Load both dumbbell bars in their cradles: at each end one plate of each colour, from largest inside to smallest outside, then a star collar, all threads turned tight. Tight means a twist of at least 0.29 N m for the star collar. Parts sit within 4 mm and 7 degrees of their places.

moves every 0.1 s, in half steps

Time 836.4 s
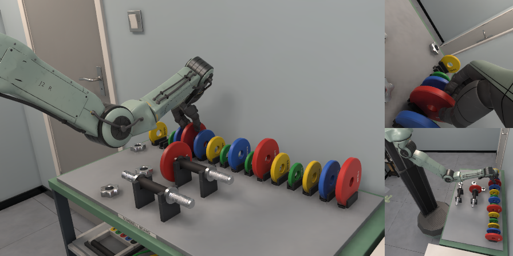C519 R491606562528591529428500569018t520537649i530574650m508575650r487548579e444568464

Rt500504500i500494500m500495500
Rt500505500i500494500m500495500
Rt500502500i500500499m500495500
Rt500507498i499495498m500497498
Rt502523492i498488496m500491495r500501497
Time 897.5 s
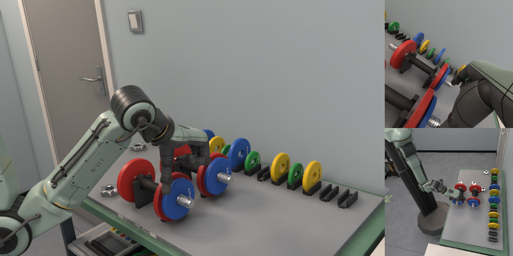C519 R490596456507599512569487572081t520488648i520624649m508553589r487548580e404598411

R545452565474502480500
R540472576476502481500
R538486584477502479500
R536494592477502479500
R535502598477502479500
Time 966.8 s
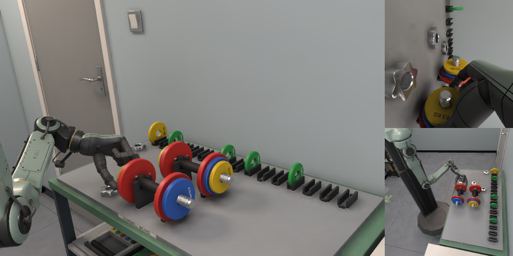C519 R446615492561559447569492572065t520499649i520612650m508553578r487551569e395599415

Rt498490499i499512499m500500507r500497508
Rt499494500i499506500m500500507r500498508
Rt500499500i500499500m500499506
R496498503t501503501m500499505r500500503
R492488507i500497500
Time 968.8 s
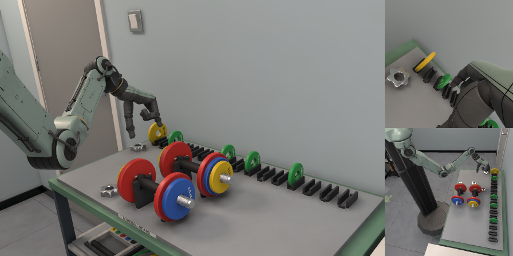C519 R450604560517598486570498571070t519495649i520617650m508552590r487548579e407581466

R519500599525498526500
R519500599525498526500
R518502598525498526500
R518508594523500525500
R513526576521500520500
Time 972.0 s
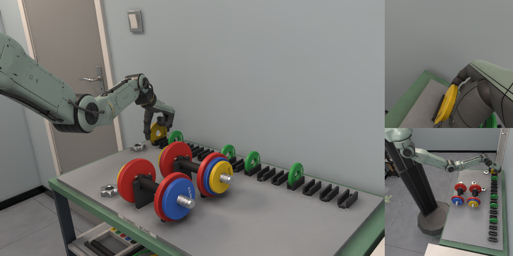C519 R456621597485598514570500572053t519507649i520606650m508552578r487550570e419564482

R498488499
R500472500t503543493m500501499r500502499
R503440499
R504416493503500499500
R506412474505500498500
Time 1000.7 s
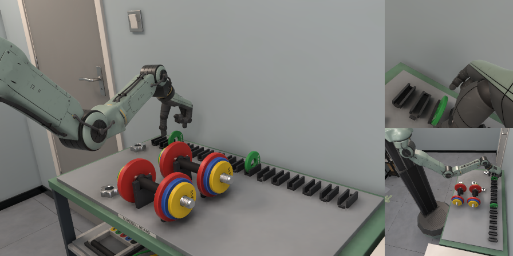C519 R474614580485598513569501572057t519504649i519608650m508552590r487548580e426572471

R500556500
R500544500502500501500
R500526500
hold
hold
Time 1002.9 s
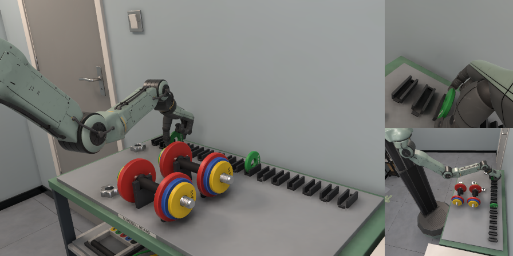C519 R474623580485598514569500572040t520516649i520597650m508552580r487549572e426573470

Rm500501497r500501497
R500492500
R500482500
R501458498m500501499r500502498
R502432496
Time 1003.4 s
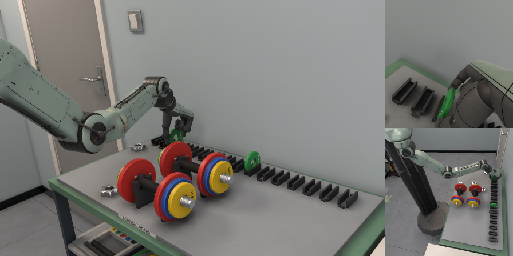C519 R474619580485598514569500572040t519516649i520597650m508553576r487551568e426573470

R509416482
R520416456
R527420437
R529426429
R533432425
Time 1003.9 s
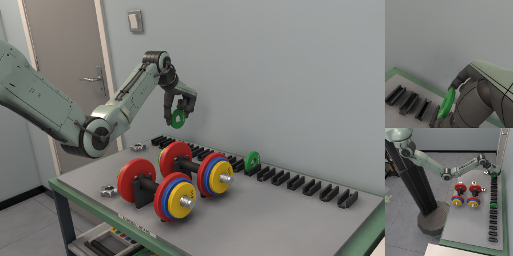C519 R479597568485598515569499572041t519516649i521597650m508554576r487552567e429575466

R536442420
R537456413
R540470408t505542489
R542482403
R543492401
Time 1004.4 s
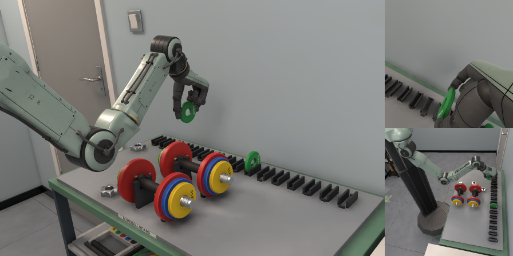C519 R489587546485598515569499572041t520516649i521597650m508554576r487552567e434579455

R542496403
R542500403
R543500401
R543500401
R542500403
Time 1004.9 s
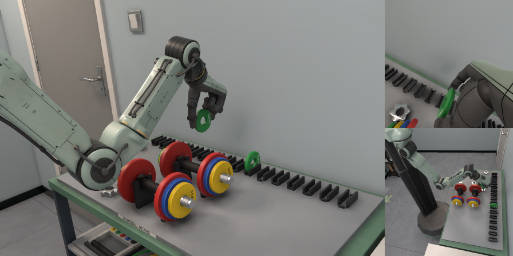C519 R502586517485598515569499572041t520516649i520597650m508554576r487552567e438583442

R542500403
R542498403
R541498404
R541500404
R541502404
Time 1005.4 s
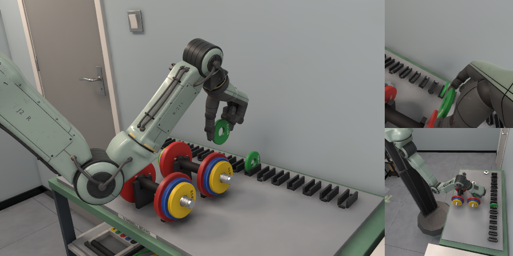C519 R512586493485598515569500572041t520516649i521597650m508554576r487552567e443585430

R540518408
R535540417
R527564437
R516584463
R503588486
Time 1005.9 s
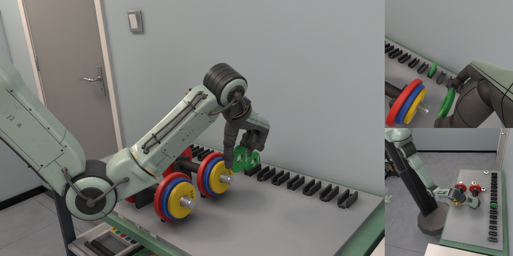C519 R522600471484598515569500572041t520516649i520597650m508554576r487552567e441587420

R493572505
R486554515
R482540518
R487522513
R493508505
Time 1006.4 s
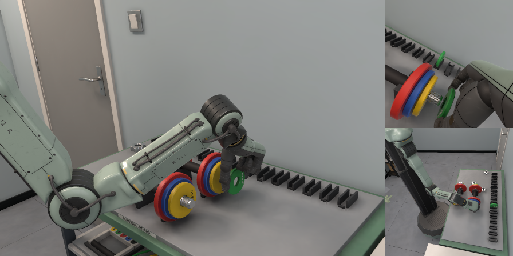C519 R519615473485598514569500572041t520516649i520597650m508554576r487552567e433591419

hold
hold
R495496506
R487496513
R479498519
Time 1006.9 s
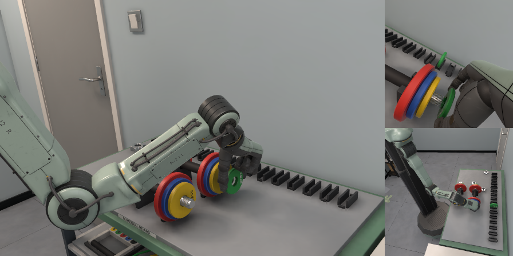C519 R518615475485598514569500572041t520516649i520597650m508554576r487552567e432591420

R478498521
R478498521
R481498520
R487498512
hold
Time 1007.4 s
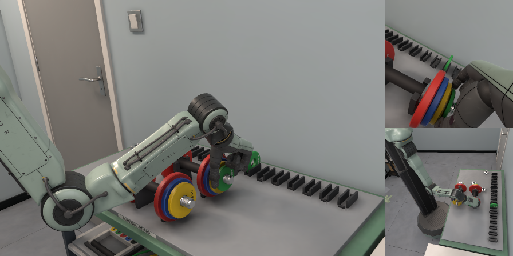C519 R513615480485598514569500572041t519516649i520597650m508554576r487552567e429593421

Rt506542489i505457488
hold
R497500501t505533494i504467493
Rt502511499i502488499
Rt500499500i501500500
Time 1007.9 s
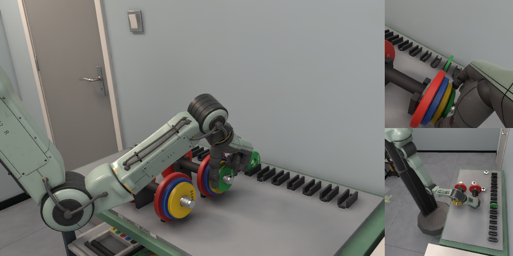C519 R513615480485598514569500572041t519515649i520598650m508554576r487552567e428593420

Ri500501500
hold
Rt501500500i501501500
Rt501498500i501503500
R499500502t502493500i501507500m500499504r500498504
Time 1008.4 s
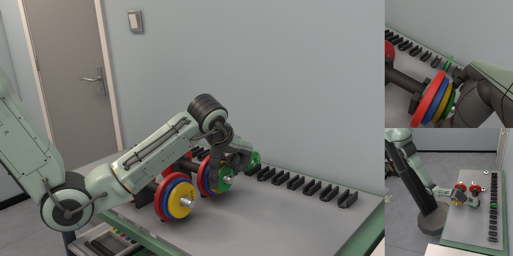C519 R513615480485598514569500572045t518513649i520600650m508554576r487552567e428593420

Rt502489500i501511500m500500507r500497507
Rt502487499i501514499m500500507r500497509
Ri500509499m500500507r500499507
Rt500499500i499501500m500499506r500499505
R501498498t499503501i499496501m500499505r500500503
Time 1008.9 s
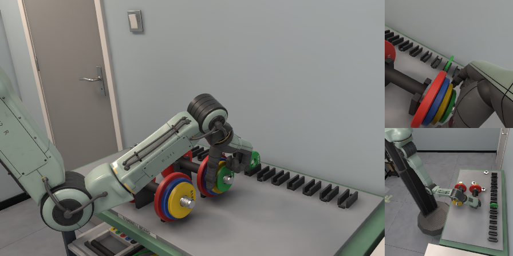C519 R512615480485598514569500572064t520500648i520614650m508553587r487548578e428593421

R505486494t499504501i499494501r500500502
R514470489i500496500
R531452491
R548442502498502499500t500501500m500500501
R565458531496500498500
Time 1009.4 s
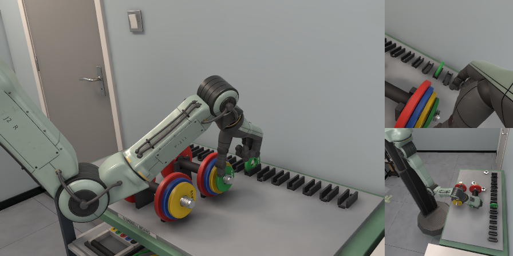C519 R521604479486598514570500572058t519503649i520608650m508552589r487549579e437589422

R573480559497500496500
R568496579497500496500
R554506592496500496500
R535516600496500494500
R518526601
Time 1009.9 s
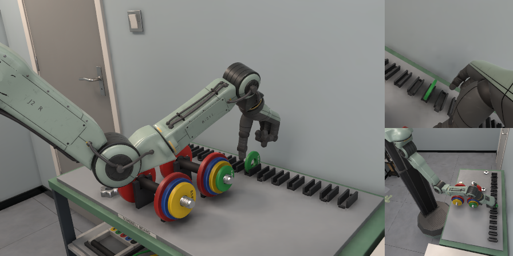C519 R536605503488599510569501572057t519504649i520608650m508552590r487549579e452578435

R510536597498502495500
R504542585496502494500
R499552555
R499560529502500496500
R498558508
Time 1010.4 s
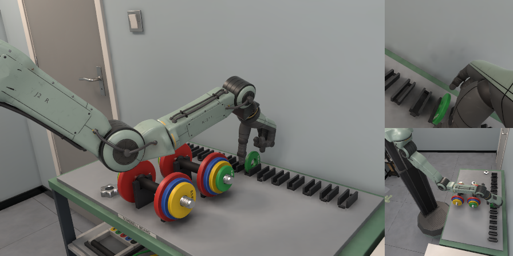C519 R537618519490599509569501572057t519504649i520608650m508552590r487549579e453574444

R497546501
R498528499
hold
hold
hold
Rt500502500i500496500
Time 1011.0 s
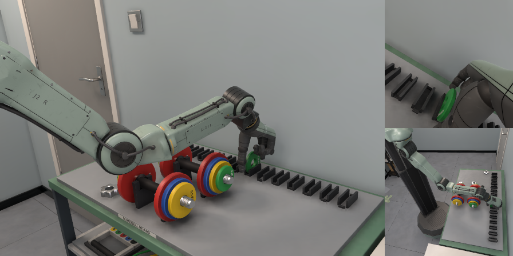C519 R536623519491599509570500572057t519504649i520608650m508552590r487549579e451575444

Rt500505500i500492500
Rt500509500i500490500
Rt500510500i500489500
Rt500510500i500489500
Rt500503500i500501500
Rt501513499i502486499m500500498r500500499
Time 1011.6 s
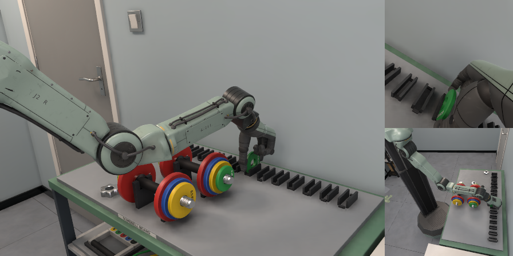C519 R536623519491599509570500572043t519512649i519598650m508552590r487549579e451575444

Rt502529496i504471495m500499496r500500496
Rt503541491i505457489
Rm500500496r500500496
Rt503543490i505456488m500500496r500500497
Rm500500496r500500497
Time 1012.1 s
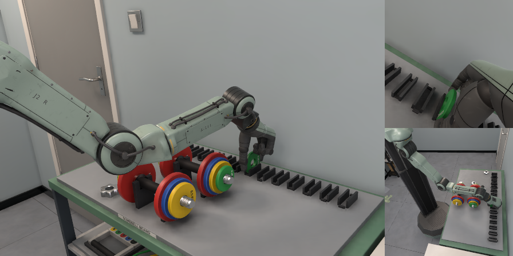C519 R536623519491599509570500572040t520515649i518596650m508552584r487549574e451575444

Rm500500496r500501497
hold
Rt503543489i507457488m500500496r500501497
hold
Rm500501497r500501497
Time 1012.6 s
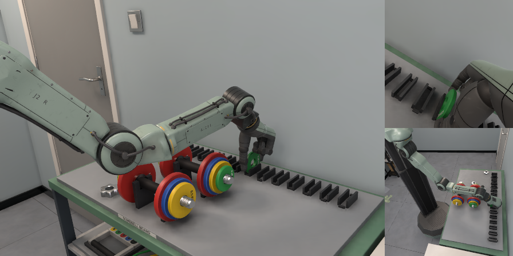C519 R536623519491599509569500572040t520515649i518596650m508552579r487550570e451575444

R500492500
R500480500
R502458496i507456488m500501499r500501499
R500432491
R502432465
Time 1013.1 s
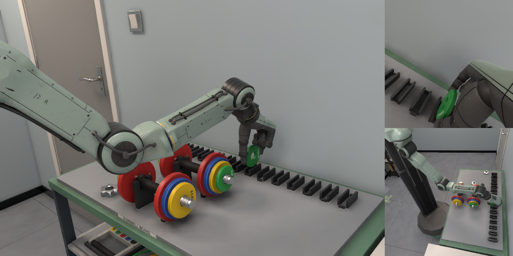C519 R536615518491599509570500572041t520515649i518596650m508554576r487551568e452574444

R506462425
R505490397
R499500392
R487498393
R472498396
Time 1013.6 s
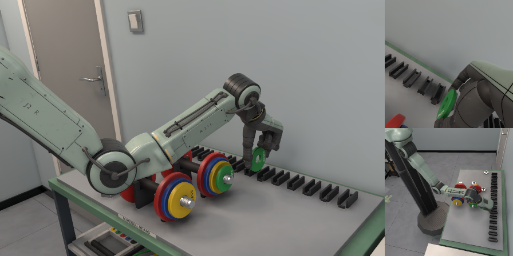C519 R536610493491599510570499572041t520515649i518596650m508554576r487552567e448581431

R456498401t502542490
R442498410
R432498417
R427500418
R423500421
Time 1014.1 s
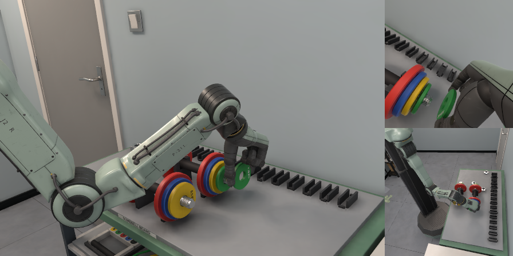C519 R521609469492599510570499572041t519515649i518596650m508554576r487552567e433591419

R423498421
R423498421
R423498421
R428504435
R439514456
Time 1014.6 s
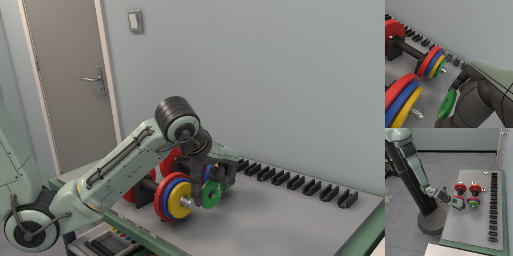C519 R500609448492599510570499572041t519515649i518596650m508554576r487552567e414597411

R454522481
R470528503
R484524510
R493512505
hold
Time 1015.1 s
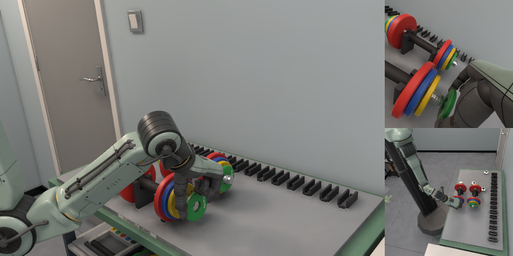C519 R493615447491599509570500572041t519515649i518596650m508554576r487552567e405598410

hold
R494498508
R486498515
R481498520
R480498521
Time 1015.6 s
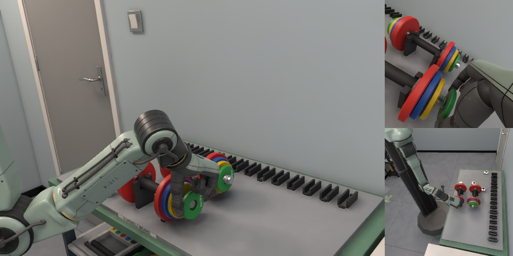C519 R490615449491599509570500572041t519515649i518596650m508554576r487552567e402599410

R478500522
R478500521
R487498513
hold
hold
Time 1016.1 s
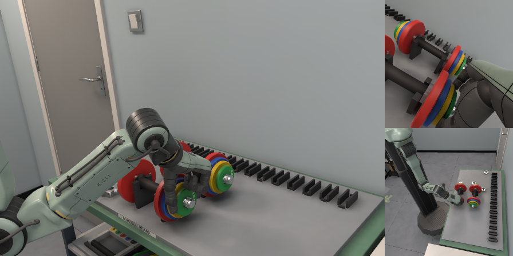C519 R486615453491599509570500572041t517515649i518596650m508554576r487552567e399599410

R496500503t503533494i505466493
Rt501511499i502488499
Rt500499500i500501500
hold
Rt501500500i500501500
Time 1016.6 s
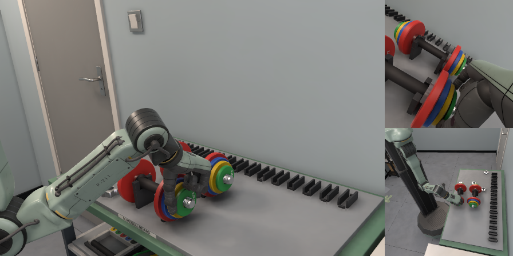C519 R486615453491599509570500572044t515512649i518598650m508554576r487552567e399599410

Rt501500500i500501500
Rt501498500i500503500
Rt503494500i501507500m500499504r500499503
Rt504491500i501511500m500499508r500499506
Rt505490500i502514500m500498509r500499506
Rt504493500i502511500m500500507r500499507
